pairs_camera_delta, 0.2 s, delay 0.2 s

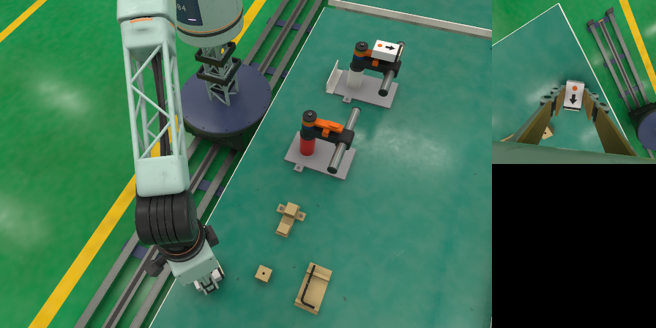R -100 266 899, 9 53 85, -47 -73 50, 46. Camera 922, -9 -52 -85

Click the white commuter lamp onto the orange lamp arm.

position x=+0 y=-4 z=-5 grip=-11
